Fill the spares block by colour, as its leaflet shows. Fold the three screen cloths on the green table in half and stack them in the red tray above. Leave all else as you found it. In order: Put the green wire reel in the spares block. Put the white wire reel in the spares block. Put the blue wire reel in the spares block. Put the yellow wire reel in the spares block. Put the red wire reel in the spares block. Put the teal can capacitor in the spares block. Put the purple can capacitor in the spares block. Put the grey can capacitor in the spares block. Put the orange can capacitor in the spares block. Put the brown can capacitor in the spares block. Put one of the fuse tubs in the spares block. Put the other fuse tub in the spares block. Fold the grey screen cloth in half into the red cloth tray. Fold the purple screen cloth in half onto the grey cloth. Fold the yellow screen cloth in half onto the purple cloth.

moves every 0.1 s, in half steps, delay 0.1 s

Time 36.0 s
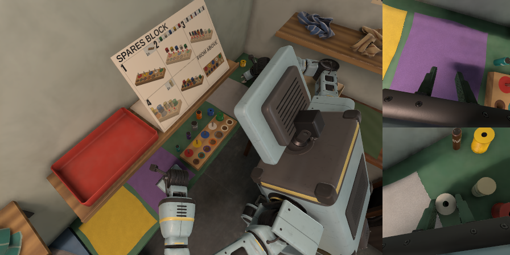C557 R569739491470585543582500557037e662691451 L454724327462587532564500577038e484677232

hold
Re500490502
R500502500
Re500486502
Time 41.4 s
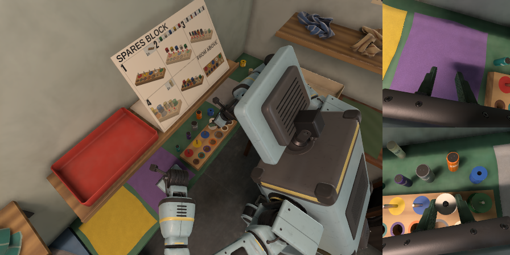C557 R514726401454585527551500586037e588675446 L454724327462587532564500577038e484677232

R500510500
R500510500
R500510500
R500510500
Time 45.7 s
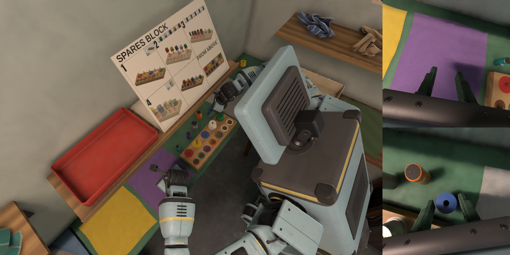C557 R513739427459591510523500597049e606682454 L454724327462587532564500577038e484677232

hold
hold
hold
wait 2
Re500522500
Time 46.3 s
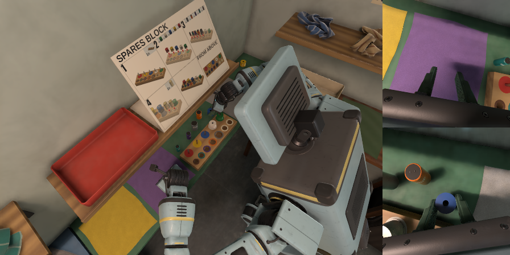C557 R513739427459591510523500597037e606682454 L454724327462587532564500577038e484677232

Re500538500
Re502542500
Re498540498
Re500534498
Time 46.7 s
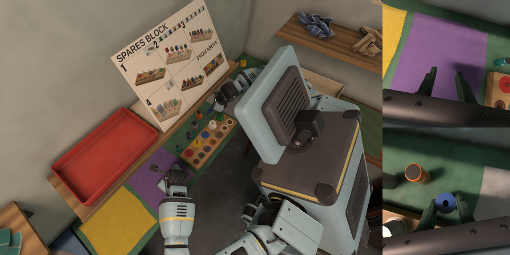C557 R513739427459591510523500597037e606688454 L454724327462587532564500577038e484677232

R500500500
hold
hold
R502492500502500502500
R504480498501500506500
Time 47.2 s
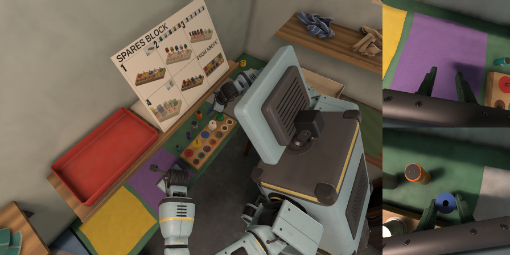C557 R513739427459591510523500597037e606693454 L454724327462587532564500577038e484677232

R504466496503500512500
R507456495504502517500
R509448489505504523500
R510444479507504527500
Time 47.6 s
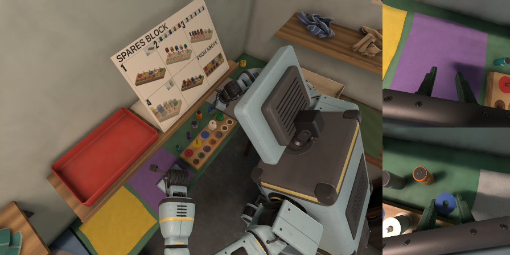C557 R514732426452587512524500597037e610691455 L454724327462587532564500577038e484677232

R510448469507504525500
R507456455506504517500
R503468438502506504500
R499478423499504494500
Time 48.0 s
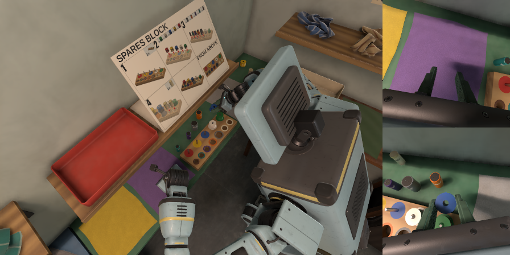C557 R516721419438576517527500596037e612690456 L454724327462587532564500577038e484677232

R489488418496502485500e417478472
R479494419494500481500e411476466
R468500426492498479500e410480457
R461502433492496479500e418486456
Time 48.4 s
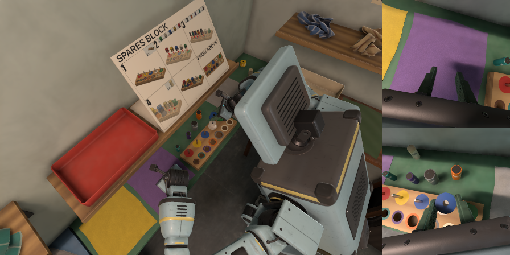C557 R514718403445582517529500596037e596686450 L454724327462587532564500577038e484677232

R460506443494496481500
R463506455496498485500
R473508469497498492500
R482506478498500496500
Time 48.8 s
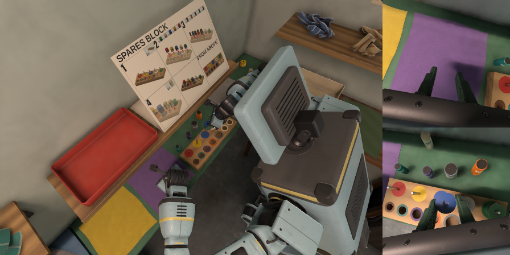C557 R506719390457590512527500596037e580684441 L454724327462587532564500577038e484677233

R491502489498500498500
R496500498
hold
hold
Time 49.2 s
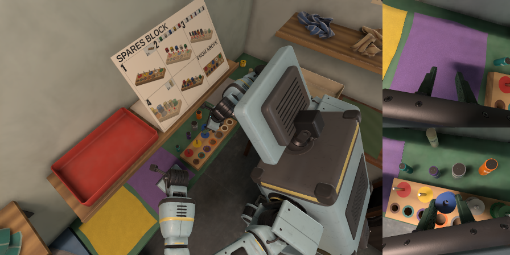C557 R504719387459591511526500596037e577684438 L454724327462587532564500577038e484677233

R500502500
R498506500
R498508500
R500510498
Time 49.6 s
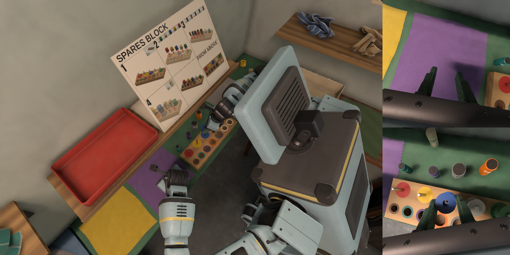C557 R503720387459591511526500596037e577684438 L454724327462587532564500577038e484677232

R500510498
R500510500
R500510500
R500512500
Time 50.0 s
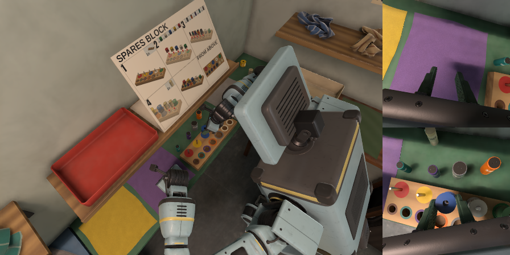C557 R503722387459591511526500596037e577685438 L454724327462587532564500577038e484677232

R500510500
R500510502
R500510502
R500510500
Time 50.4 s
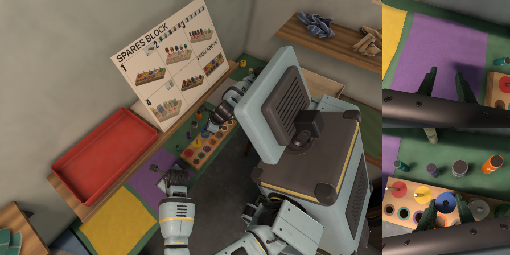C557 R503725387459591511526500596037e577687439 L454724327462587532564500577038e484677232

R500510500
R500510500
R500510500
R500510500
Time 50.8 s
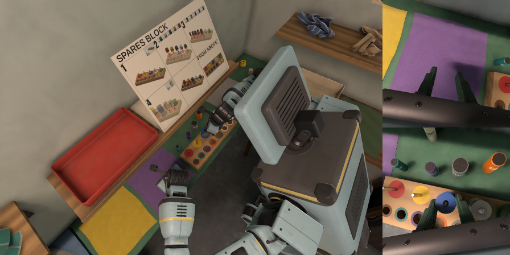C557 R503727387459591511526500596037e577688439 L454724327462587532564500577038e484677232

R500510500
R500510500
R500512500
R500512500
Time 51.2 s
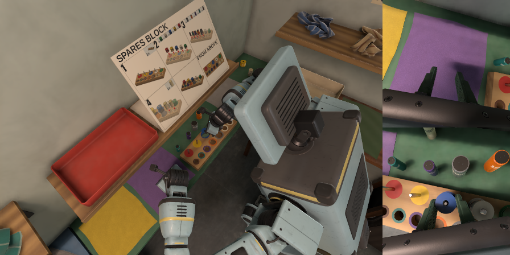C557 R503729387459591511526501596037e577689439 L454724327462587532564500577038e484677232

R500510500
R500508500
R500506500
hold
R500500500
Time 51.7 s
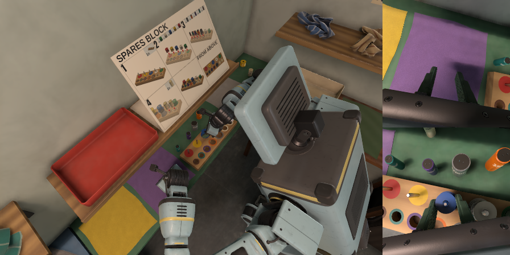C557 R503731387459591511526501596037e577690439 L454724327462587532564500577038e484677232

hold
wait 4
R500500500500500500512
hold
hold
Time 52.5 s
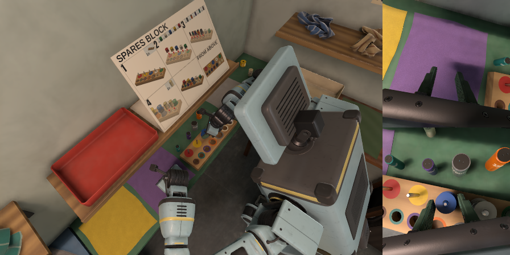C557 R503731387459591511526501596049e577690439 L454724327462587532564500577038e484677232

hold
R502496500
R504486500
R508472499
R512462497
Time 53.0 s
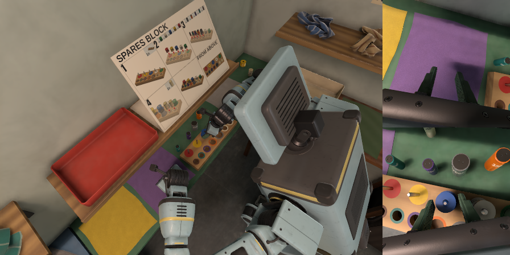C557 R504730387459591511526501596049e577690439 L454724327462587532564500577038e484677232

R520460502502504500500
R532468516504510504500
R550478534505516509503
R567488550505524513500
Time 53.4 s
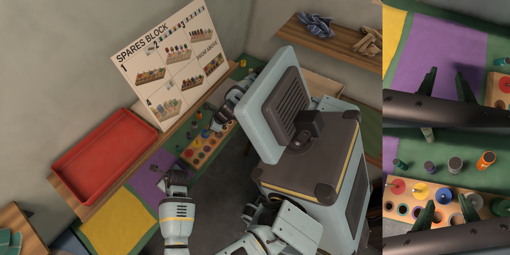C557 R508722388458590513530500595049e579686441 L454724327462587532564500577038e484677232

R572496561506528515500
R573500565507526513500
R568502574505524511500e584500540
R561504584503520506500e592502537
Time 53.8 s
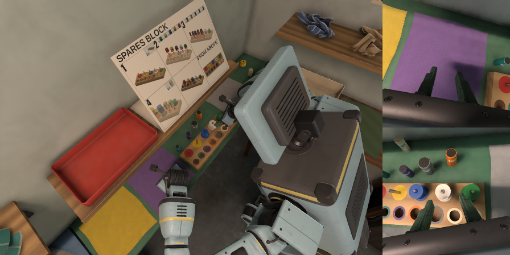C557 R523720401453584525547500588052e593686449 L454724327462587532564500577038e484677232

R556508591504516504500e601504532
R554510593504514502500e606506526
R551510595502512502500e607504516
R547512596502512500500
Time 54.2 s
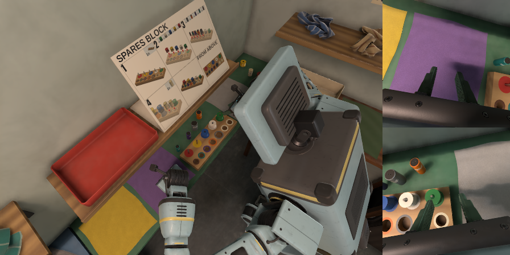C557 R535722420453582533558500581052e615687457 L454724327462587532564500577038e484677232

R541514597502510500500
R533518600502510502500
R528520602502510502500
R529520600500508502500
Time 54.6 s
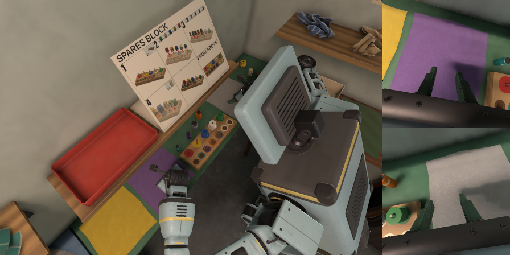C557 R544725441455581538564500577052e637689458 L454724327462587532564500577038e484677232

R528516602502506502500
R526512602502506502500
R525506601
R524500603e537490490
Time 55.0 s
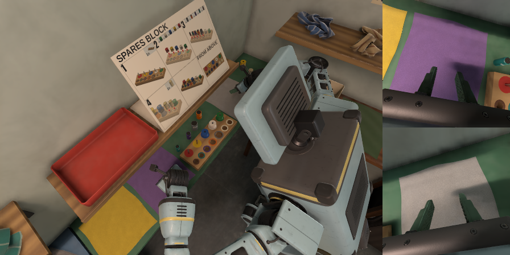C557 R550728463456580541568500573052e650689455 L454724327462587532564500577038e484677232

R526498604502500500500e531490492
R525496601502500502500e519496494
R525498598e515498496
R530498590e515494496
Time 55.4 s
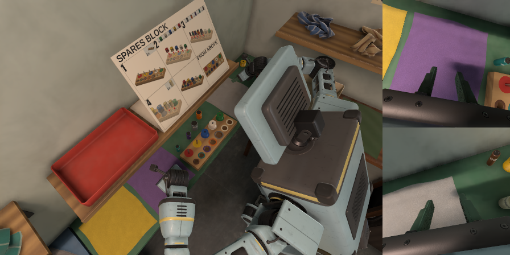C557 R555728486456580541568500573052e657688454 L454724327462587532564500577038e484677232

R535498581502498500500
R540496571500496500500
R541498563
R541500561498498498500
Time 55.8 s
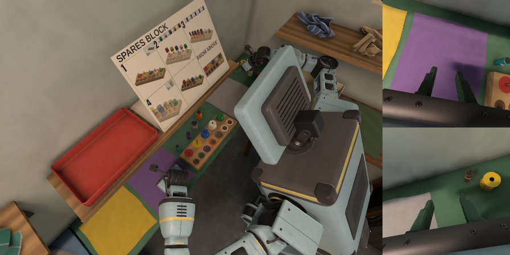C557 R562728504455580541567500574052e659687453 L454724327462587532564500577038e484677232

R538502557498496498500
R530506552498498496500
R527510549496498496500
R525510547494498495500
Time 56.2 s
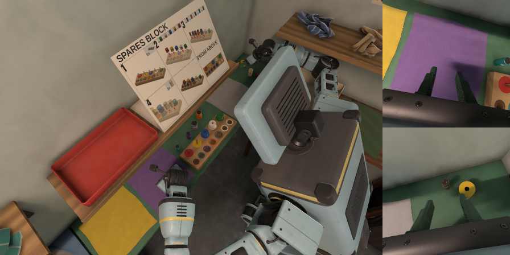C557 R570729516456581539566500575052e659687453 L454724327462587532564500577038e484677232

R523508541496500496500
R517506530498500496500
R512504518498500498500
R505502507
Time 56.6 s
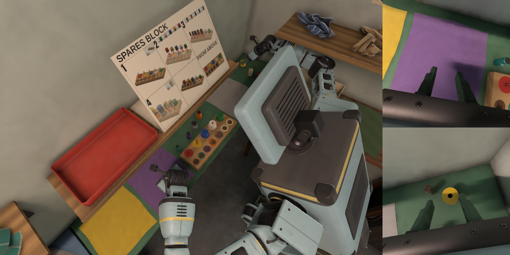C557 R575731525458584536565500576052e656688454 L454724327462587532564500577038e484677232

hold
hold
R498506502500498498500
R497512506
